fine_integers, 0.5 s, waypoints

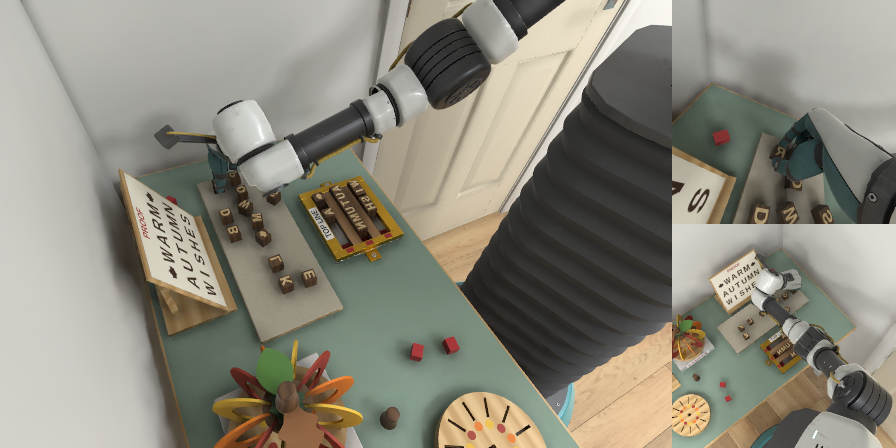R 431 -596 36, 15 -8 -98, -48 -87 0, 8, tips 15 30 125, 15 62 126, 6 44 74, -10 40 66, -21 39 60. Base. Camera 707 -90 597, -50 -38 -78, -68 73 8
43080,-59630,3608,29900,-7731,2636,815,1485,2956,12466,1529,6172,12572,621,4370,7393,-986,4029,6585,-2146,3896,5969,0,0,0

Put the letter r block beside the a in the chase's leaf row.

43090,-59573,4487,29897,-7731,2632,0,1584,4211,12024,1744,4855,12163,623,4381,6985,-984,4030,6177,-2045,3997,5557,8,8,1
